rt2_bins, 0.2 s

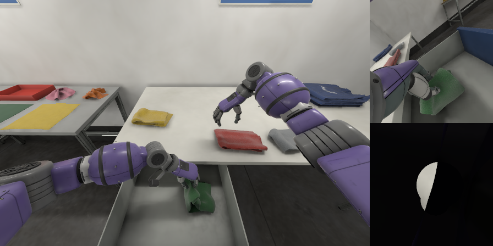R 616 -196 928, 0 -17 -98, 0 98 -17, 59, tips 15 10 124, 21 84 126, 4 84 125, -12 85 122. L 414 -17 756, 0 -5 -100, 0 100 -5, 5, tips 27 -39 123, 23 -62 126, 6 -55 124, -10 -43 56. Base. Head 0 40. Camera 182 0 1289, 76 0 -65, 0 -100 0

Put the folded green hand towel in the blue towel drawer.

0 128 128 128 128 128 128 96 128 128 128 128 128 128 128 128 128 128 128 128 128 142 120 128 128 128 255 128 128 128 128 128 128 128 128 128 128 128 128 128 128 128 128 128
